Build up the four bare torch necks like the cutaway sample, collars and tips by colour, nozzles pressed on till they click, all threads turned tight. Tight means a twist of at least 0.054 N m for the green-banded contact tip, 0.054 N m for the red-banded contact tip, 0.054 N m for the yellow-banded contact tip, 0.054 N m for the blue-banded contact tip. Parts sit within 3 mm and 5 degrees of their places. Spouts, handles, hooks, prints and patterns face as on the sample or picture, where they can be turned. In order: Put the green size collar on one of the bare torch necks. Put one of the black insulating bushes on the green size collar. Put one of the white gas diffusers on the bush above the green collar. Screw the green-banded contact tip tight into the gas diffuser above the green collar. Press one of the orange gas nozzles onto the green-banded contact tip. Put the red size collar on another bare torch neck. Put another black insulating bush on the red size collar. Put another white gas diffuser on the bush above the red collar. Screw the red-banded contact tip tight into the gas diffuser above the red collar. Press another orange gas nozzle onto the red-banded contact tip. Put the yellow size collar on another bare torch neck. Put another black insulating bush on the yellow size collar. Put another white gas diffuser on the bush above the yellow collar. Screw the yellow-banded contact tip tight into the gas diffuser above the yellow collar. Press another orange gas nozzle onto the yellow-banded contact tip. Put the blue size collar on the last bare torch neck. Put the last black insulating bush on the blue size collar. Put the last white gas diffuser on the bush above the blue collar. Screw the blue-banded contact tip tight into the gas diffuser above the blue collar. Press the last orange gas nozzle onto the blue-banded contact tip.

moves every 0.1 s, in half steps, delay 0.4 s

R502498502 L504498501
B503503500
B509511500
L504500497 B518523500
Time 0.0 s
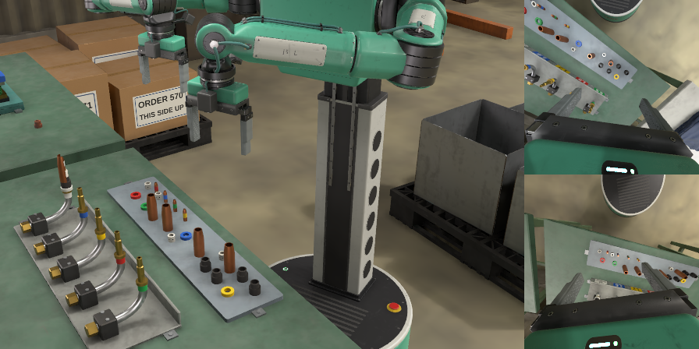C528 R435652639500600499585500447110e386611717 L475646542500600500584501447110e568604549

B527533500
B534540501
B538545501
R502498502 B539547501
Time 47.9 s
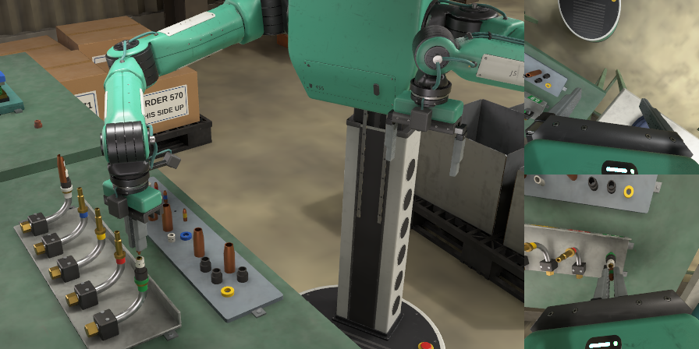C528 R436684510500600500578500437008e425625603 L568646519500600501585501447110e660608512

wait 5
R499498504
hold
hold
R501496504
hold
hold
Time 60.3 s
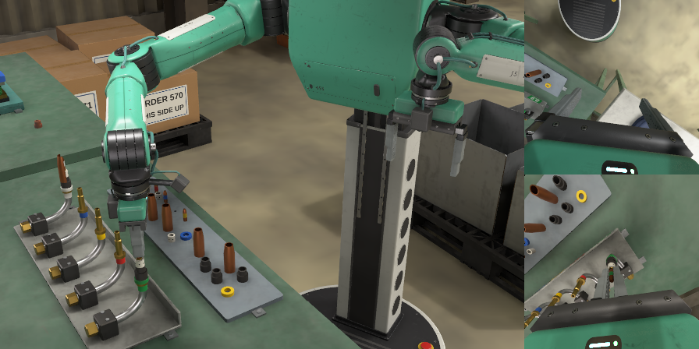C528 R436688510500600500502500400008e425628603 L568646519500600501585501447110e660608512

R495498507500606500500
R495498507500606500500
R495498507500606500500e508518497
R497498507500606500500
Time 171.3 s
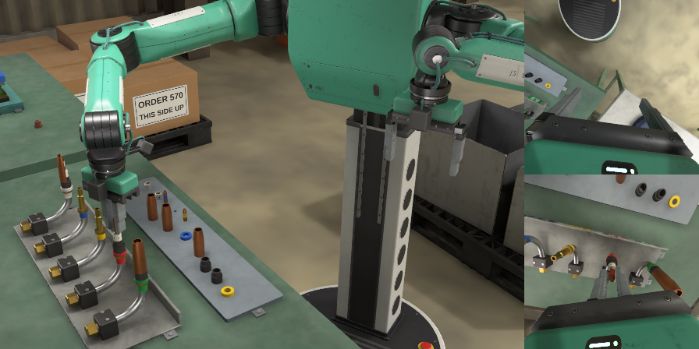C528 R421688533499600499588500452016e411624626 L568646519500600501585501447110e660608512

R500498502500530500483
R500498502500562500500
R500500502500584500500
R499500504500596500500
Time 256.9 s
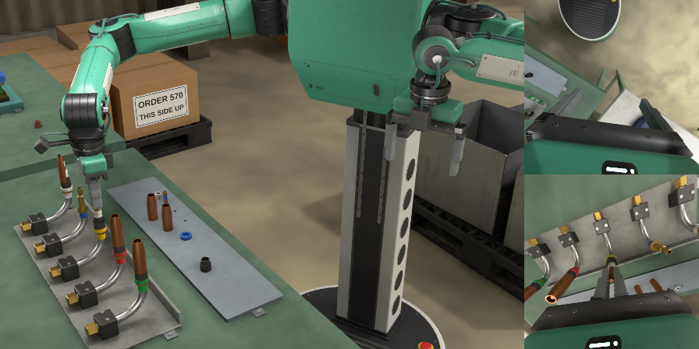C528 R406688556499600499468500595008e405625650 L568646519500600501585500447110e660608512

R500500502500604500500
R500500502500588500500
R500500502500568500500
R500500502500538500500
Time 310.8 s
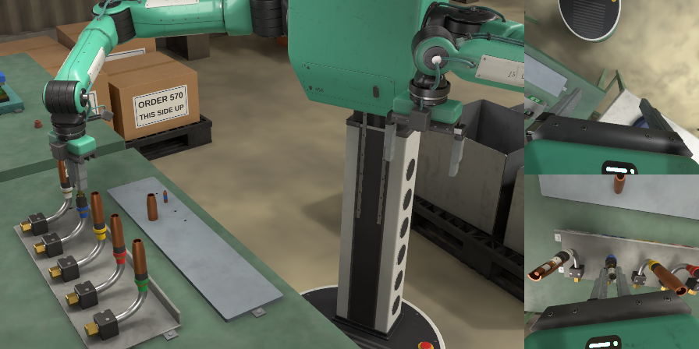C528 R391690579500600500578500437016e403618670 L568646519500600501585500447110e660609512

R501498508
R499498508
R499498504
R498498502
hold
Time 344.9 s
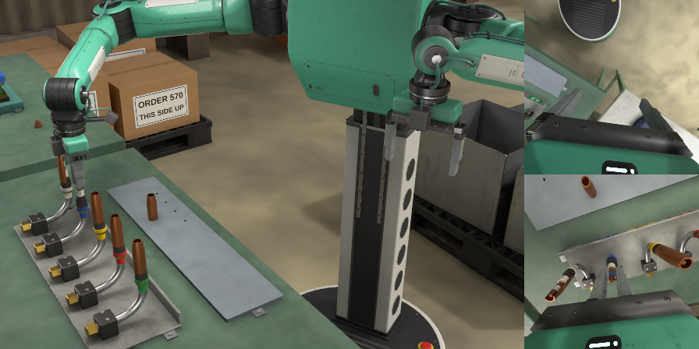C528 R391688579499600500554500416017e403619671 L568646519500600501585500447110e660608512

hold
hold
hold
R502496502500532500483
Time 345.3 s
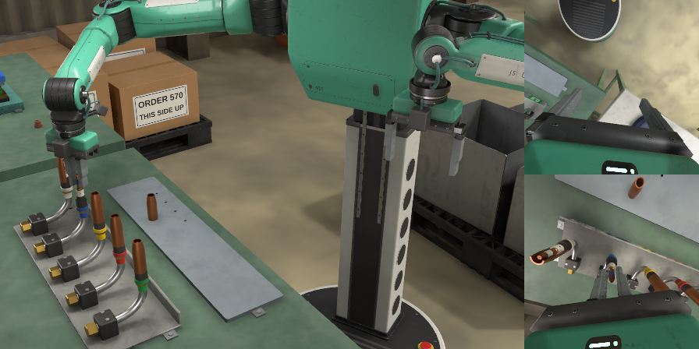C528 R391688579500600500592500460017e403619671 L568646519500600501585500447110e660608512

R502496502500564500500e499496496
R502498502500586500500
R502498502500598500500
R502498502500604500500
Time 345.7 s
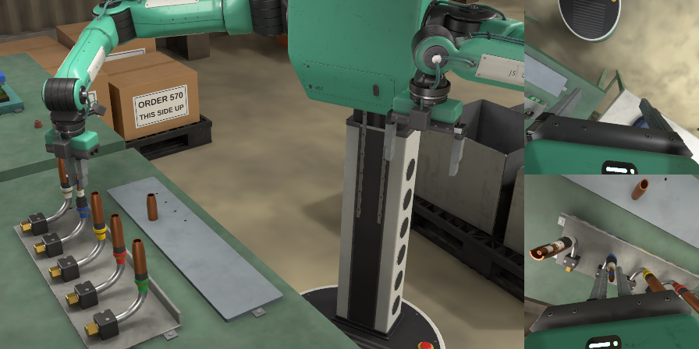C528 R391688579500600500592500460015e403619671 L568646519500600501585500447110e660608512

R502498502500606500500
R502498502498606500500
R502498502498606500500e500498498
R502498502500606500500
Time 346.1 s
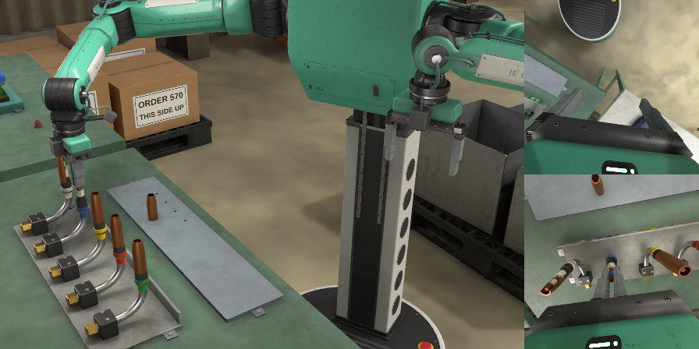C528 R391688579500600500548500412008e403619671 L568646519500600501585500447110e660608512

R502498502500608500500
R502498502500608500500
R502498502500606500500
R502498502500606500500
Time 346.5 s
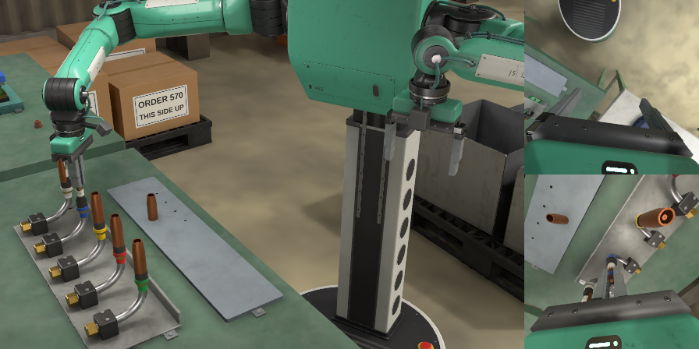C528 R391688579499600500471499404008e403619671 L568646519500600501585500447110e660608512

R502498502498606500500e499498496
R502498502500606500500
R502498502500606500500
R502498500500606500500
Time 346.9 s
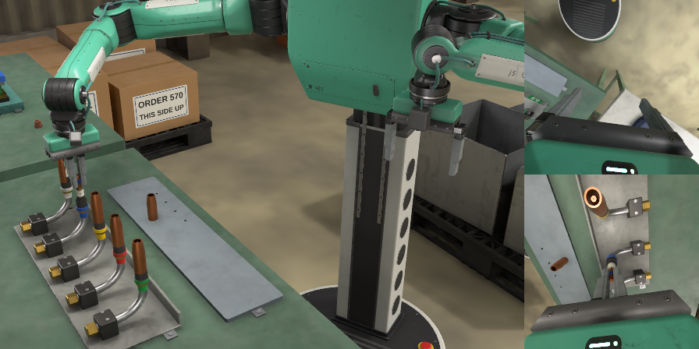C528 R391688579500600500411500454008e403620671 L568646519500600501585500447110e660608512

R502498500500606500500
R502498502500606500500
R502498502500606500500
R500498502500606500500e500496498
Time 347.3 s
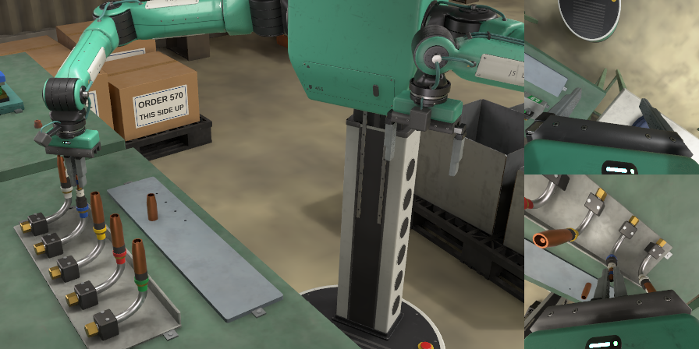C528 R391688579499600499405500530008e403620671 L568646519500600501585500447110e660608512

R500498502500606500500
R500498502500606500500
R500498502500606500500
R500498502500606500500
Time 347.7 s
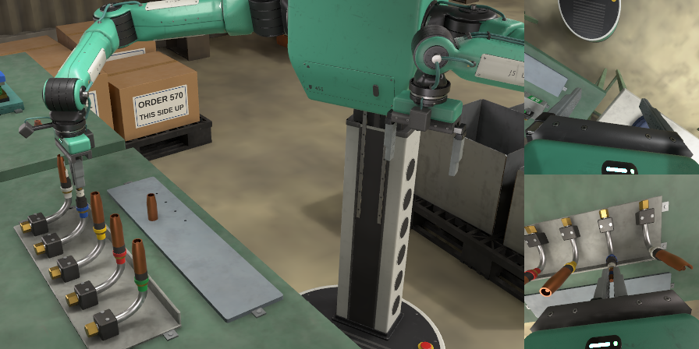C528 R391688579500600500454500589008e403621671 L568646519500600501585500447110e660608512

R500498502500606500500
R500498502500606500500
R500498502500604500500
R502498502500588500500e499496494
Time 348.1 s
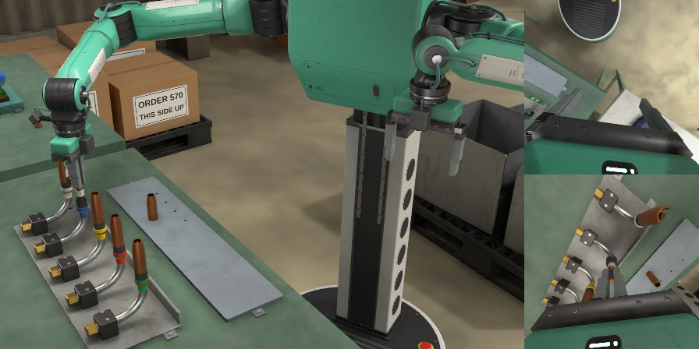C528 R391688579500600500531500595008e403621671 L568646519500600501585500447110e660608512

R502498502500568500500
R502498502500538500500
R502498502500514500500
hold
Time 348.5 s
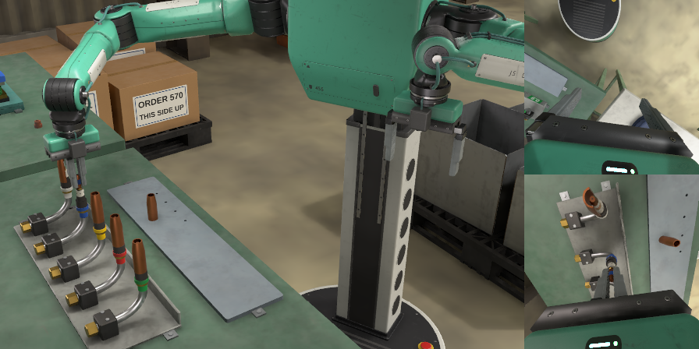C528 R391688579500600500589501546008e403622672 L568646519500600501585500447110e660608512

hold
R500498502500468500510
R500498502500436500509
R502498502500414500500
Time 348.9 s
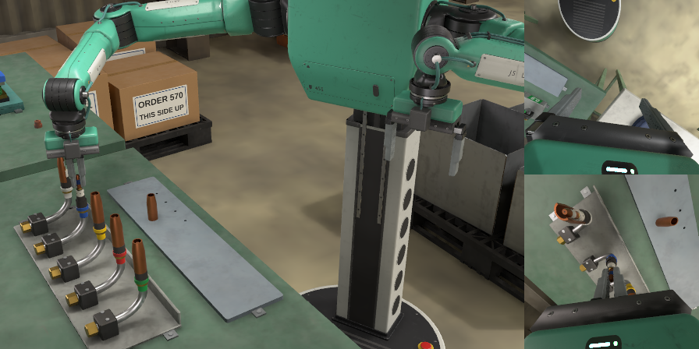C528 R391688579500600500597501524008e403622671 L568646519500600501585500447110e660608512

R502498502500400500500
R502498502500394502500
R502498502498394502500
R502498502500394500500e499494496
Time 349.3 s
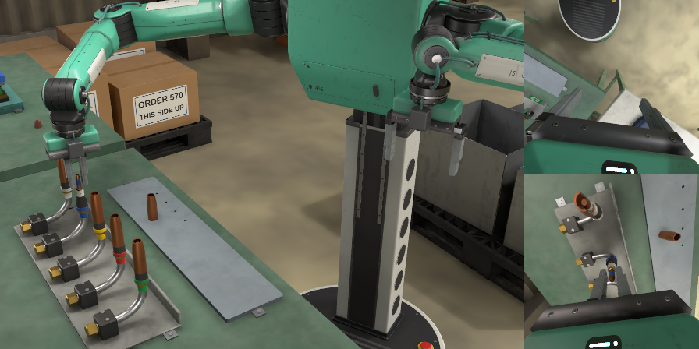C528 R391688579500600500585500552017e403622671 L568646519500600501585500447110e660608512

R500498502500394500500
R502498500500394500500
R502498502500394500500
R502498502500394500500
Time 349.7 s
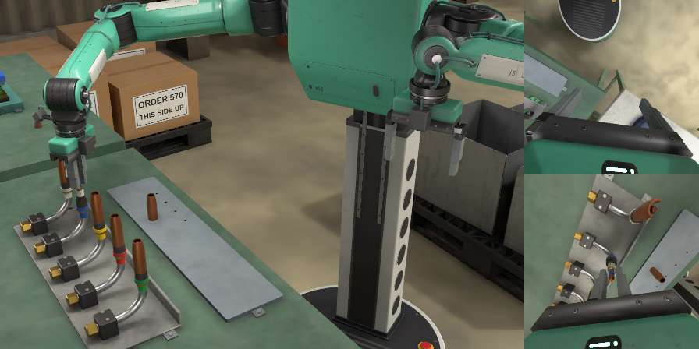C528 R391688579499600499524501597017e403622672 L568646519500600501585500447110e660608512

R500498502500394500500
R500498502500394500500e499494494
R502498502500394500500
R502496502498394502500
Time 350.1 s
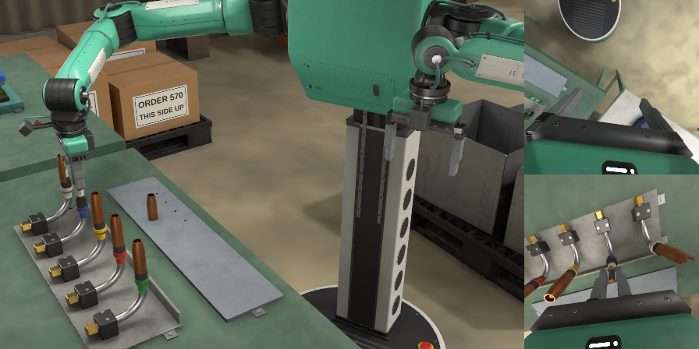C528 R391688579500600500448500585017e403621671 L568646519500600501585500447110e660608512

R502498502498394500500
R500498502500394500500
R500498502500394500500e499494492
R502498502500394502500
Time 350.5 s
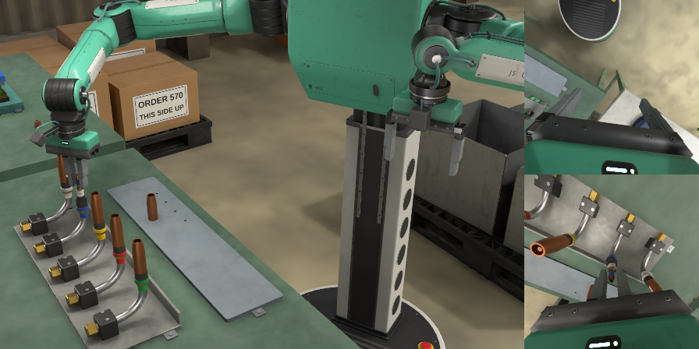C528 R391688579500600500403500523017e403620671 L568646519500600501585500447110e660608512

R502498500500394502500
R502498502500394500500
R500498502500394500500
R500498502500394500500
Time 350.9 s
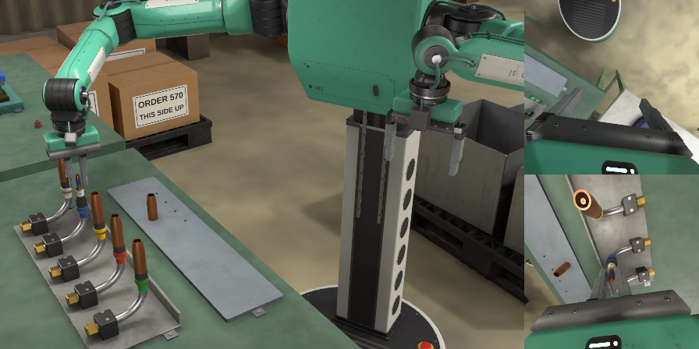C528 R391688579499600499416499446017e403620671 L568646519500600501585500447110e660608512

R502498502500394500500e499492494
R502498502500394500500
R502498502500394502500
R502498502500394502500
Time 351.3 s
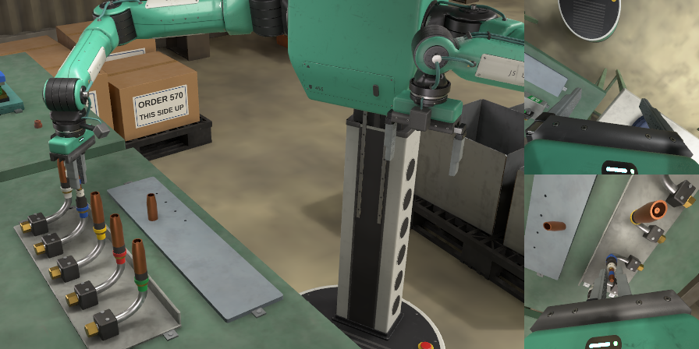C528 R391688579499600499479499402017e403620672 L568646519500600501585500447110e660608512

R502498502500396500500
R500498502502412500500
R500498502500432500500
R502496500500462500500
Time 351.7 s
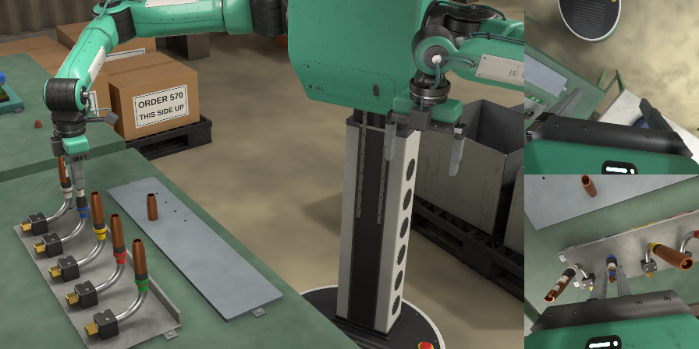C528 R391689579499600499555500416017e403618671 L568646519500600501585500447110e660608512

R502498502500486500500
hold
R502498502
hold
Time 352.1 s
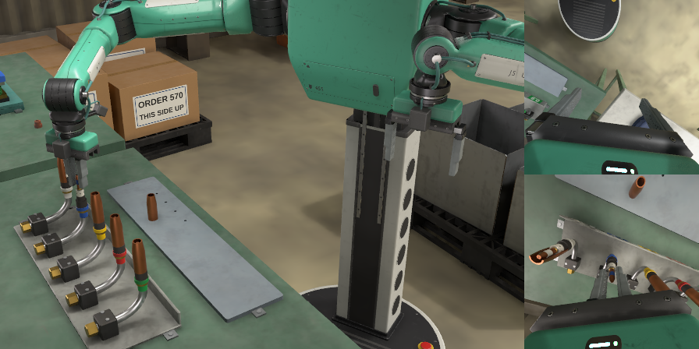C528 R391689579500600499592500461017e403619671 L568646519500600501585500447110e660608512

hold
R502498502500530500483
R502498502500562500500
R502498502500584500500e499496494
R502498502500596500500
R502498502500602500500
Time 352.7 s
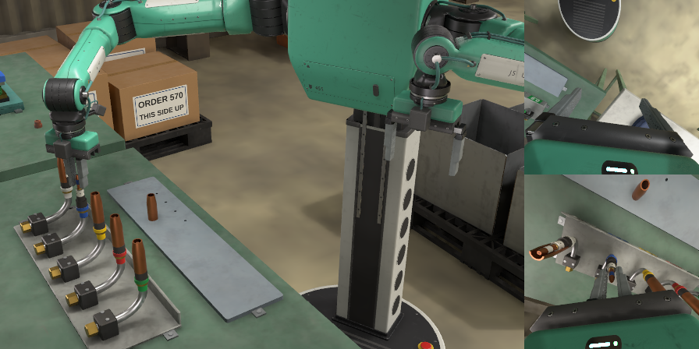C528 R391688579500600499593500463017e403619671 L568646519500600501585500447110e660608512

R502498502500604500500
R500498502500604500500
R500498502500602500500
R500498502498602500500
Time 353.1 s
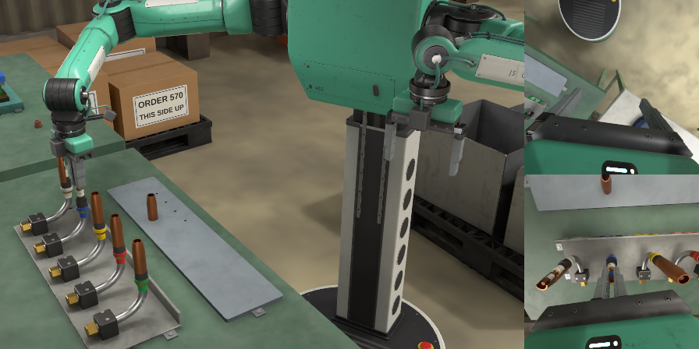C528 R391688579499600500558500419008e403618671 L568646519500600501585500447110e660608512

R500498502498602500500e500498498
R500498502500604500500
R502498502500604500500
R502498502498602500500
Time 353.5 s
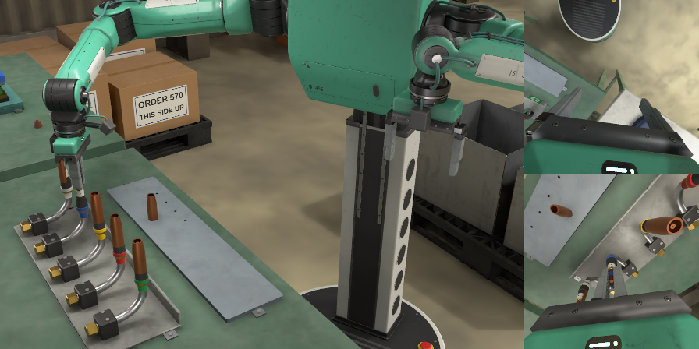C528 R391688579499600500485500401008e403620671 L568646519500600501585500447110e660608512

R502498502498602500500
R502498502500604500500
R502498502500604500500e499496496
R502498502500602500500
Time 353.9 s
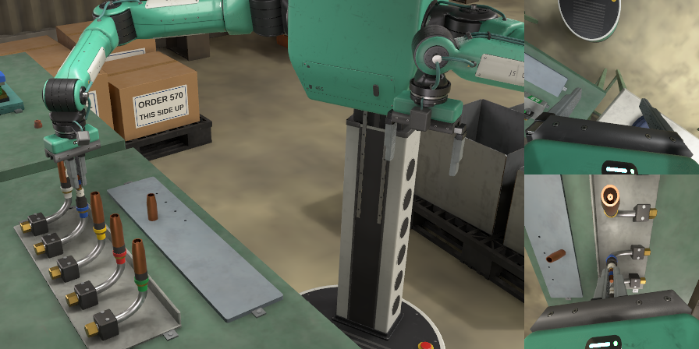C528 R391689579499600500420499439008e403620671 L568646519500600501585500447110e660608512

R502498502500602500500
R502498502500604500500
R502498502500600500500
R502498502500586500500
